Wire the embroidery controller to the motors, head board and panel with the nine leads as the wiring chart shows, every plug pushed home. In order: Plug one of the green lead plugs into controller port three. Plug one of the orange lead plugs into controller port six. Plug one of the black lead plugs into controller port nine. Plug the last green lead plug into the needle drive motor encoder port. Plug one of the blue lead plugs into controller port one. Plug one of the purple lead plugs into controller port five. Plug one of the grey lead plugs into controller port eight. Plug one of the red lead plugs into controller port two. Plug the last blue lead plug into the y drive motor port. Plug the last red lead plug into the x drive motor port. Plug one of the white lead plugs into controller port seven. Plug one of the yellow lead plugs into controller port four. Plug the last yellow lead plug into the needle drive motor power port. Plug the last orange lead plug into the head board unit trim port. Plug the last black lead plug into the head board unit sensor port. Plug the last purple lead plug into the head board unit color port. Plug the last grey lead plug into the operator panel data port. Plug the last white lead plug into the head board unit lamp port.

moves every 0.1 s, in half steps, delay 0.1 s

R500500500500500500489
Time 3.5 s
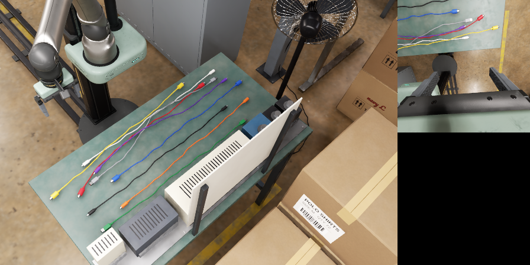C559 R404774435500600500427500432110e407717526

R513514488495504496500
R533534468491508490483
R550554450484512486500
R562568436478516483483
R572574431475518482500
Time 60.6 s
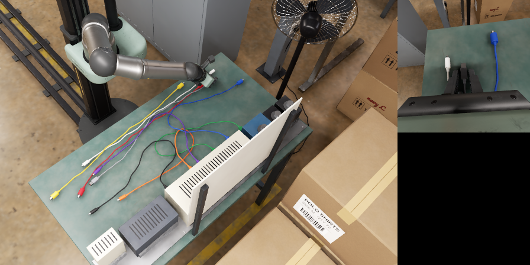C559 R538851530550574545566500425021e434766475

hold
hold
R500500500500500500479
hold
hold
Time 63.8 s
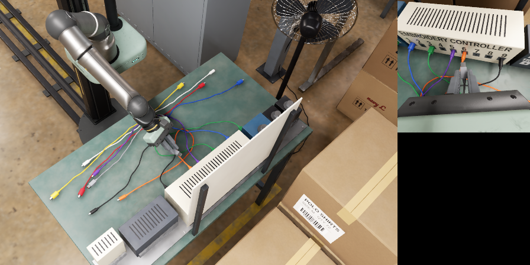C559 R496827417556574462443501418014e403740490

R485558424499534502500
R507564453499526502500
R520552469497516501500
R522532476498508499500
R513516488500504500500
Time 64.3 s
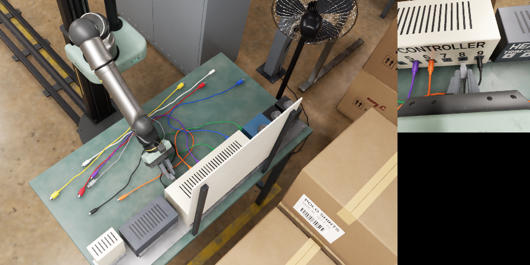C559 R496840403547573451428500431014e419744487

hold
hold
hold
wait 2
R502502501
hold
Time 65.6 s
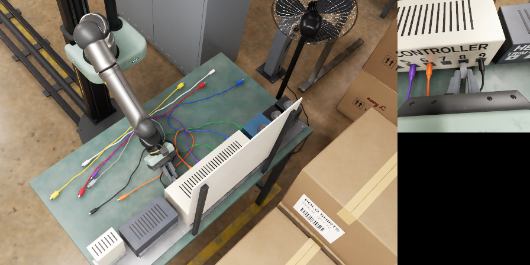C559 R498842401546573450427500432014e423746486

R514500484
R521500478
R517500483
hold
hold
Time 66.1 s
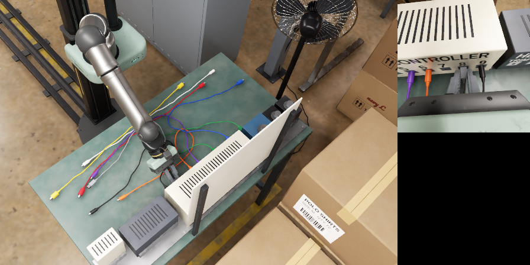C559 R500842399545575451427500432014e424748484

R506500496
R501500498497500497510
R500500500499500497509
hold
R500500500498500499500
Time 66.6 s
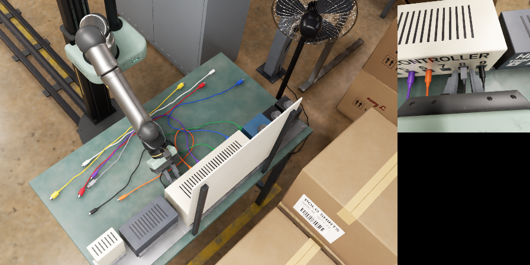C559 R500842399546574451427500432023e424748484

R499498502
R492480510
R479462516500502500500
R461456518500514500500
R444462513502528501503
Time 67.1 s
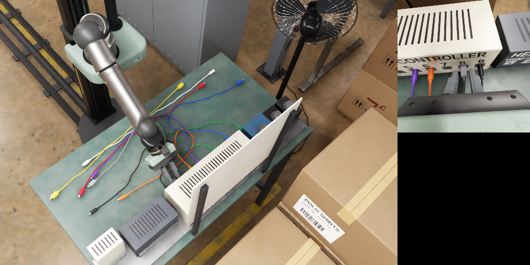C559 R497836401545573449425500433023e423741490

R417472506502538501500
R391482494500542500500
R380490490500542500500
R379496487502542501500
R377498486501542503500
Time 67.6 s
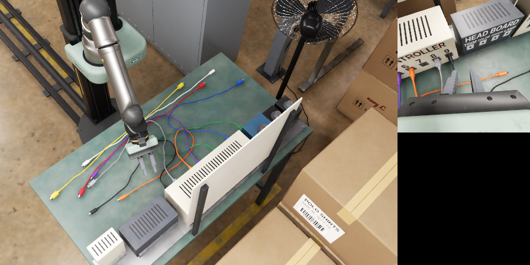C559 R474831401527573438408501461026e428732503

R379502487499542502500
R379504487500542500500
R377506486502542501500
R377510486501540503500
R383514489499540502500
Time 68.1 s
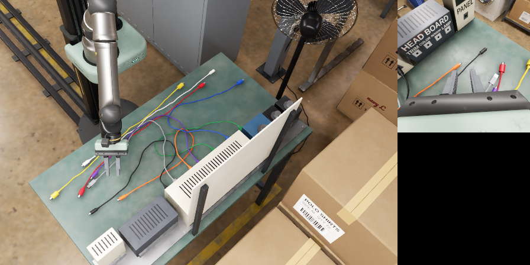C559 R436831398498574433400501504026e435731507

R394522486500540500500
R412528484500536500500
R442536485501528503500
R471538485499520502500
R491526490500512500500
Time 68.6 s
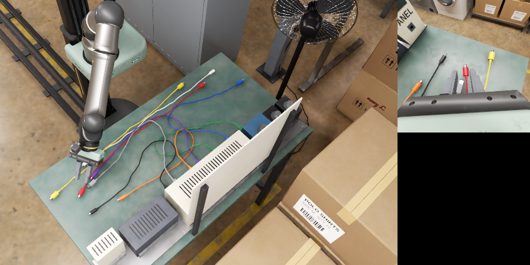C559 R414838394478574437406500533026e440737501

hold
hold
hold
R499522491500490500500
R500540483500482500500
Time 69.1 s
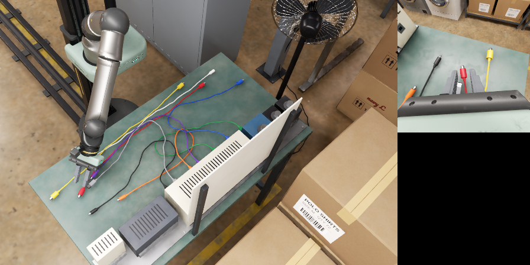C559 R413841393475574438407500537026e442741497

R497544486500488500500
R500538494
R501530498
R498520499
hold
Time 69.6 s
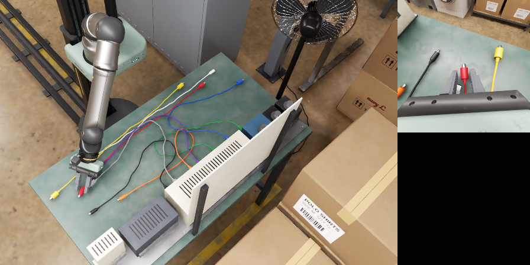C559 R412851390480574436405500530026e440746492

hold
R500500500500500500474
hold
hold
hold
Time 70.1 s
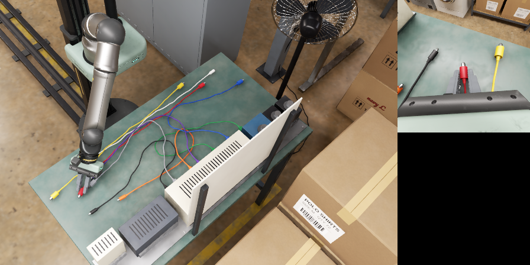C559 R412852390480574436405500530016e440746491

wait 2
R500484500
R501466496
R509440488500496500500
R518422479500492500500
R540410485500488500500e466456534
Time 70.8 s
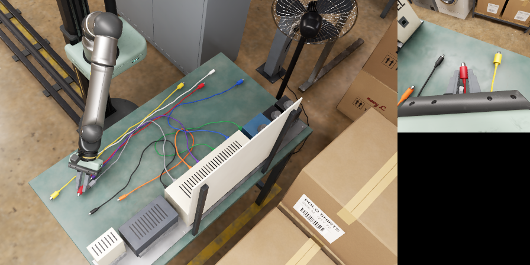C559 R414840388482574436404500527016e436740495

R566410499500484500500e475454544
R590426523500480500500
R606448541500476500500
R612470554500476500500
R612480561500476500500
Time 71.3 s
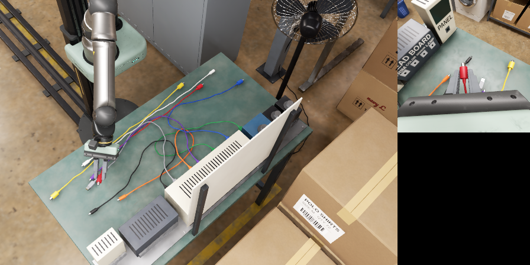C559 R439823395495574433400500508016e435729509

R613484563500476500500
R613486563500476500500
R613492563500476500500
R613494563500476500500
R613498563500476500500
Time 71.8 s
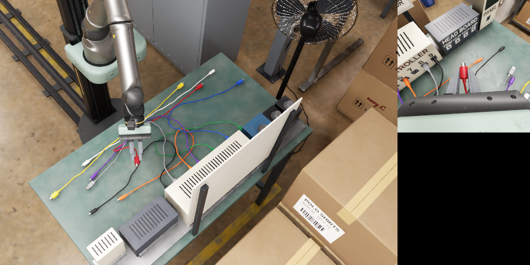C559 R471819413510574433401500485016e442725523

R613504563500476500500
R613510563501476498500
R613514563501474498500
R613518563500474500500
R613520563500474500500
